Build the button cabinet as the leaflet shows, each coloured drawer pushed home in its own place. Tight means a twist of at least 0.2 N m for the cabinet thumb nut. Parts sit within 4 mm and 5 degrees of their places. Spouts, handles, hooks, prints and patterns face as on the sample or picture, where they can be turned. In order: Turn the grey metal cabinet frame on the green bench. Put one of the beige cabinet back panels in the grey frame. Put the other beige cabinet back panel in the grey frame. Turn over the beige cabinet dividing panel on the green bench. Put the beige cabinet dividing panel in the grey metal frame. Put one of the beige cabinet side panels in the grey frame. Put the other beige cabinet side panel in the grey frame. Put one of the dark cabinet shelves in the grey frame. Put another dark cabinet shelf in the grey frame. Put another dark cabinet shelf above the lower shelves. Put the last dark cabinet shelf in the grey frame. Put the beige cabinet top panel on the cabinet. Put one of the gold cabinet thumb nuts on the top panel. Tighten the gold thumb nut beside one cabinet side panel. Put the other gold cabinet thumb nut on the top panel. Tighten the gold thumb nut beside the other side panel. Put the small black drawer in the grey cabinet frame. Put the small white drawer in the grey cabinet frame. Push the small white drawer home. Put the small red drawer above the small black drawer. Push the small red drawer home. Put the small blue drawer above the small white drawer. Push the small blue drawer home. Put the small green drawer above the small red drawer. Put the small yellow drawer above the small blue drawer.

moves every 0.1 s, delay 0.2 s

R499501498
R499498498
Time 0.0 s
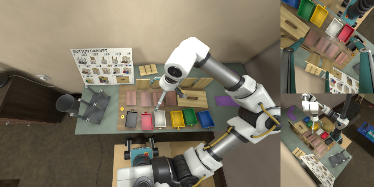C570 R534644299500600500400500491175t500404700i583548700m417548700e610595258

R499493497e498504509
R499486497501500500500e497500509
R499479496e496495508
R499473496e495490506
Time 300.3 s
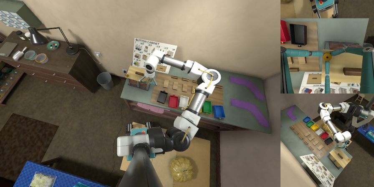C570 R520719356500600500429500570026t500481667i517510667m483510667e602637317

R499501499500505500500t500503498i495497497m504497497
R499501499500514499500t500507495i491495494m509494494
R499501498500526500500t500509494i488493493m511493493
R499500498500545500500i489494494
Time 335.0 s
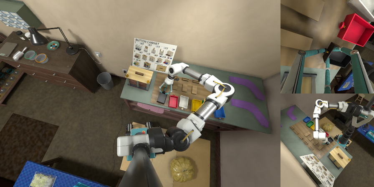C570 R562749346489595471466469411031t500484700i522513700m479514700e624647299

R489462490504485503500
R481465484507474505500e499487499
R474473479510464507500
R469481476511457507500
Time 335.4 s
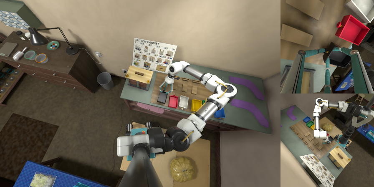C570 R561742345489596473472471409031t500484700i522513700m479514700e625645297

R467485474512453507500
R466486474511452506500
R465487473511452505500e491493510
R464488474511452504500e486490514
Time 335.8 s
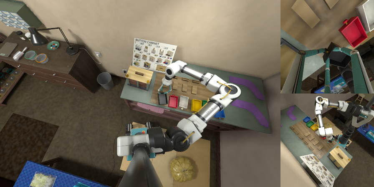C570 R553734339492598480515481403031t500484700i522513700m479514700e625641296

R462490474511452503500
R459492475510452502500
R457494475509451501500
R453497476509451499500
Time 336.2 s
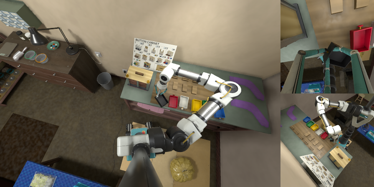C570 R542730332496599490563495423031t500484700i522513700m479514700e623638299

R449499476509451498500e458487536
R445502477509452497500
R442505478508452496500
R437508479508452495500
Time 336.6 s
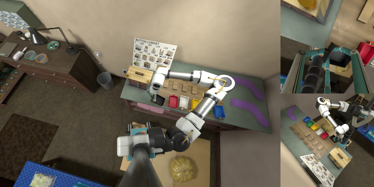C570 R528729325499600499594500466031t500484700i522513700m479514700e613634308

R434512480507451494500
R432513483507451493500e412498536
R432515486507452491500e411500530
R433517493506452490500e412502522
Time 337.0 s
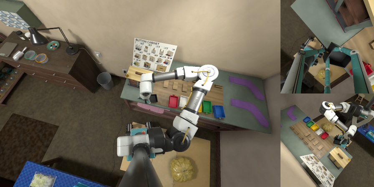C570 R510731320503600509598496519031t500484700i522513700m479514700e591630321

R436520502506452489500
R440523516506452488500
R446526528505454488500
R459526532504462490500
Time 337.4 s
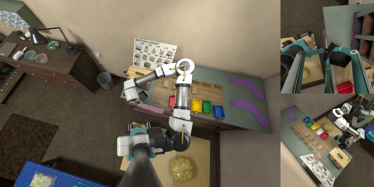C570 R490736318507598518574483565031t500484700i522513700m479514700e562629330

R472524532503472492500
R485519523502483495500
R493513514
R498507506
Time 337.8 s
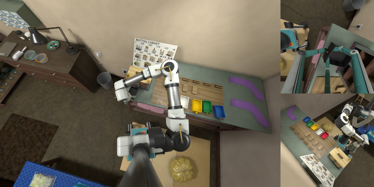C570 R476744328509596525537473589031t500484700i522513700m479514700e546633331

R500504502501499500500
hold
hold
hold
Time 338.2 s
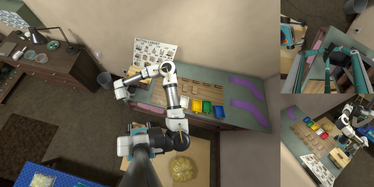C570 R474747332509596527529472591031t500484700i522513700m479514700e544635331

R499500498
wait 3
R500502500501501501500
R501503502
R502503505502501501500
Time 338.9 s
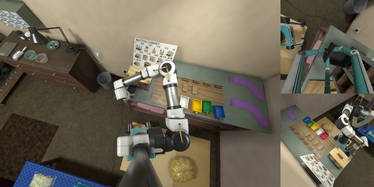C570 R474747332509596527529471591031t500484700i522513700m479514700e544635331

R503502509
R503501511
R503500512
R503500510500500500500
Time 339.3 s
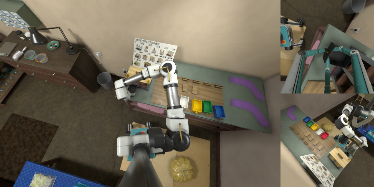C570 R475748335508595529530470591031t500484700i522513700m479514700e545636331

R502500507
R501501504
hold
hold
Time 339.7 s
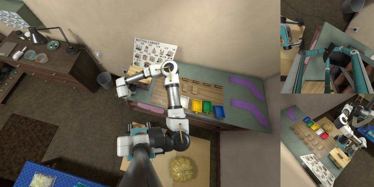C570 R476747338508596528531471591031t500484700i522513700m479514700e547636332

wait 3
R499500498
hold
hold
R501501502
R502503508
R506503518
R509502528
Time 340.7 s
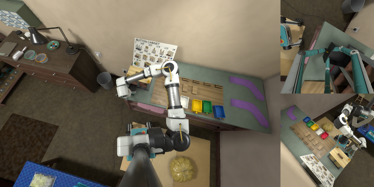C570 R476748339508596528531471591031t500484700i522513700m479514700e548636332

R511501534e516505501
R512500536
R510500531
R508500525
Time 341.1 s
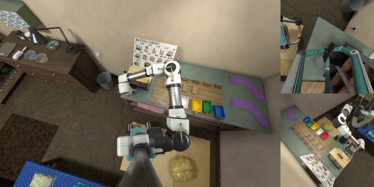C570 R478748345508596528531471591031t500484700i522513700m479514700e552637332

R505501517
R503501511
hold
hold
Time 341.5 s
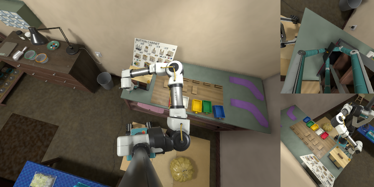C570 R482749356508596528531471591031t500484700i522513700m479513700e555637332

R500501500
hold
hold
hold
